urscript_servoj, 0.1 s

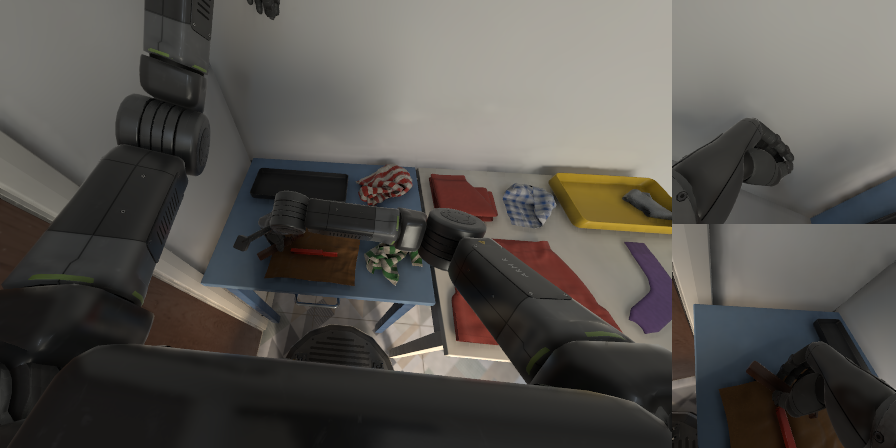R joints 61 -3 -86 88 41 -69 47, 360 199 820, -15 -2 -99, 69 71 -12, 13, tips 15 33 125, 21 61 126, 3 61 125, -12 60 122, -27 57 110. L joints 87 11 -23 63 21 -91 15, 689 194 1231, 26 0 -97, -97 0 -26, 0, tips 15 -42 124, 22 -52 125, 4 -50 125, -12 -51 122, -28 -53 109. Torso joints 299. Base. Head 5 55. Camera 82 8 1377, 54 5 -84, 9 -100 0
servoj([1.0693, -0.0566, -1.4967, 1.5327, 0.7139, -1.2091, 0.8262]) # right
rq_move(219) # right
set_thumb([0.015, 0.033, 0.125]) # right
set_index([0.021, 0.061, 0.126]) # right
set_middle([0.003, 0.061, 0.125]) # right
set_ring([-0.012, 0.060, 0.122]) # right
set_little([-0.027, 0.057, 0.110]) # right
servoj([1.5225, 0.1876, -0.3955, 1.0971, 0.3620, -1.5922, 0.2579]) # left
rq_move(255) # left
set_thumb([0.015, -0.042, 0.124]) # left
set_index([0.022, -0.052, 0.125]) # left
set_middle([0.004, -0.050, 0.125]) # left
set_ring([-0.012, -0.051, 0.122]) # left
set_little([-0.028, -0.053, 0.109]) # left
set_torso([0.299])
set_base([0.000, 0.000, 0.0000])
set_head([0.0874, 0.9576])

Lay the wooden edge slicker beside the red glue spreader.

servoj([1.0675, -0.0383, -1.4955, 1.5468, 0.7151, -1.2071, 0.8214]) # right
rq_move(255) # right
set_thumb([0.014, 0.048, 0.120]) # right
set_index([0.021, 0.052, 0.123]) # right
set_middle([0.003, 0.059, 0.124]) # right
set_ring([-0.012, 0.057, 0.121]) # right
rq_move(254) # left
set_thumb([0.015, -0.046, 0.123]) # left
set_index([0.021, -0.049, 0.124]) # left
set_middle([0.004, -0.049, 0.125]) # left
set_base([0.000, 0.000, 0.0001])
